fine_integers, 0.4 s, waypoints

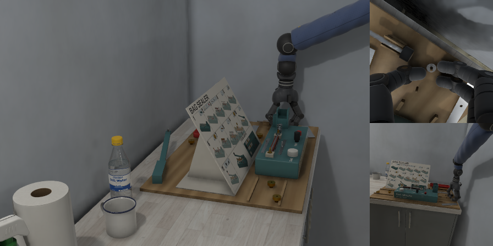R 801 -623 14, 0 0 -100, -72 -69 0, 18, tips 0 -21 158, 15 19 160, -15 20 160. Base. Camera 118 1112 657, 54 -78 -32, -83 -56 -3
80110,-62292,1397,-28884,12286,-35,1787,0,-2089,15831,1517,1946,15969,-1517,1951,15976,0,0,0

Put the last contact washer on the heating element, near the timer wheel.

80096,-62274,1359,-28874,12290,-45,640,0,-1437,15832,1517,1306,15969,-1517,1334,15974,-5,4,3
